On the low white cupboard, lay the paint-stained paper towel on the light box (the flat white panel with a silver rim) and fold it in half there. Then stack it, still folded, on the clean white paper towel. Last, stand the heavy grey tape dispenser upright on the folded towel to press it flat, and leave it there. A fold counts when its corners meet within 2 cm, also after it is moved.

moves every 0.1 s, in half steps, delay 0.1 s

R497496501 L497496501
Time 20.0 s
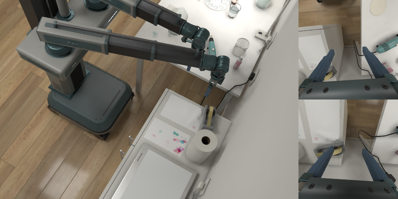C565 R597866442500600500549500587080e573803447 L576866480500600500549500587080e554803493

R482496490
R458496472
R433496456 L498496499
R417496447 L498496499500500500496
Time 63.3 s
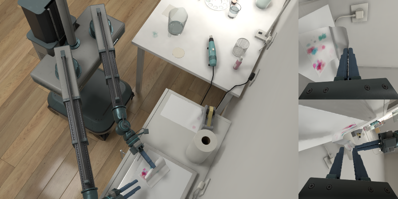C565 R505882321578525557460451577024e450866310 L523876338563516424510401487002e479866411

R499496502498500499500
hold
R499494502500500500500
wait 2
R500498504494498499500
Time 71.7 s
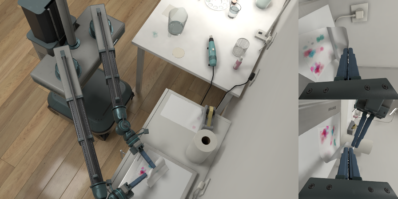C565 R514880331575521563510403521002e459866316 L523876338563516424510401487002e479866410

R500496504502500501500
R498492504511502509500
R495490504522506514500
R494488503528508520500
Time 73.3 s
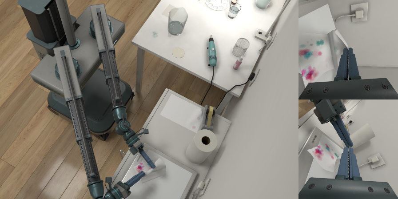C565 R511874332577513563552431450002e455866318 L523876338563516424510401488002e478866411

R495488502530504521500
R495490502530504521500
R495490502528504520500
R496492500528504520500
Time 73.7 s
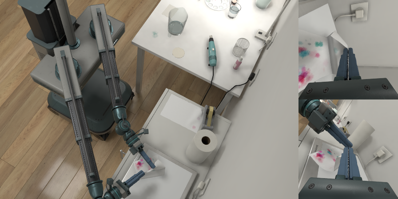C565 R510873333577511563559451436002e455866318 L522876338562516424510401488002e478866411

R498494499527504522500
R498496499517504514500
hold
R496496500500500500500
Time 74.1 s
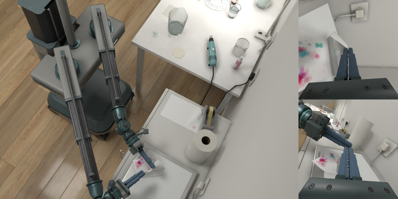C565 R510873332578510562562466429002e455866318 L522876338562516424510401488002e478866411

hold
R496496500498500499510
R499494497500500500509
R499492493501500498517
R492492482
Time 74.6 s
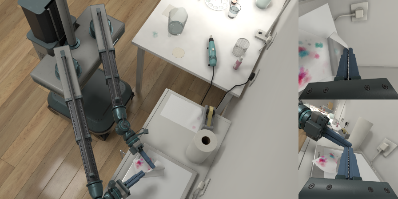C565 R511873332578510562562467429005e455866317 L522876338563516424510401488002e478866411

R480492473499504497519
R472492464499508497500
R467492461501510498500
R475494475
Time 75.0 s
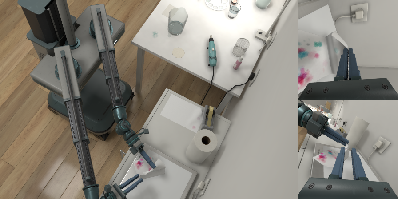C565 R505872324580509559558466426030e449866312 L523876338563516424510401487002e479866411

R490494492500502500500
hold
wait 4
R493496508487498491500
R486498513475496484497
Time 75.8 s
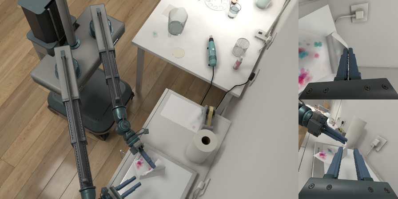C565 R504872323581508558557466425030e447866311 L523876338563516424510401487002e479866411

R489498512469496478500
R497498510469496478500
R504498509469494478500
R504498509470494479496
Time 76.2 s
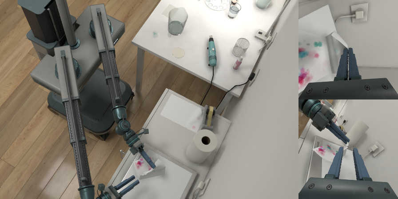C565 R502872324581509558553444436027e446866313 L523876338563516424510401487002e479866411

R504498509470494479500
R505498512470494479500
R507498513470494479500
R507498513469496478496
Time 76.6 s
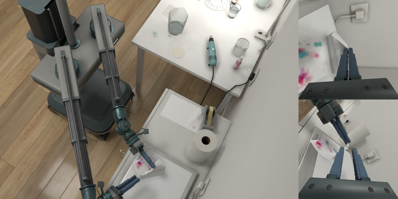C565 R503873326579510560545425452023e448866313 L523876338563516424510401487002e479866411

R508498511469496478500
R507498513469494478500
R508498514470494479500
R508498514470494479497
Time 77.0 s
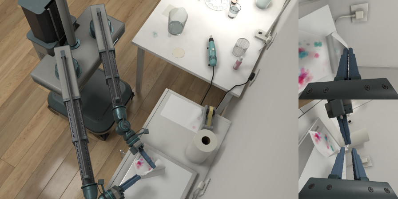C565 R505873328579511561532408475019e450866315 L523876338563516424510401487002e479866411

R510498515470494479500
R508498514470494479500
R510498515469494478500
R508498514472494480500
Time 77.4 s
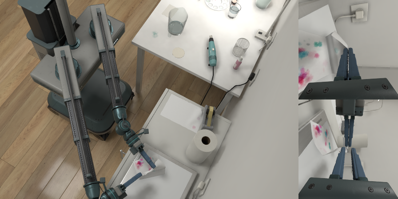C565 R507874331578512562520402494016e452866317 L523876338563516424510401487002e479866411

R506496510482496488500
R502496505494498494497
R501496503498500499497
R499496502500500500497
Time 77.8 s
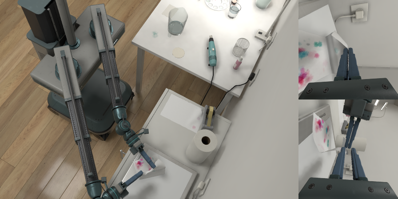C565 R508874332577512562510401508016e453866318 L523876338563516424510401487002e479866411

R499494502500500500497
hold
hold
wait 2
R501498503499500502497
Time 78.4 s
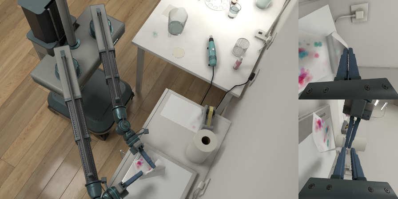C565 R508874332577512562510401508013e453866318 L523876338563516424510401487002e479866411

R501498503499500502496
R501498503
R501498503
R503498506
